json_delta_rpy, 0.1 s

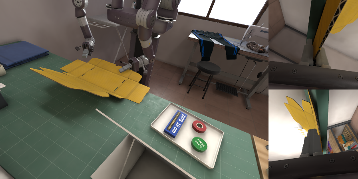R 328 -253 790, 86 49 -13, -15 1 -99, 0. L 330 48 778, 81 -51 -30, 34 -1 94, 8. Base. Camera 993 406 1233, -74 -28 -62, -44 89 12

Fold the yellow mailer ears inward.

{"right": {"position": {"x": 15.1, "y": 1.7, "z": 9.0}, "rotation": {"roll": 0.5, "pitch": 7.0, "yaw": 0.4}}, "left": {"position": {"x": 2.7, "y": 0.4, "z": 4.1}, "rotation": {"roll": -0.1, "pitch": 7.7, "yaw": 0.1}, "grip": 0.06}}
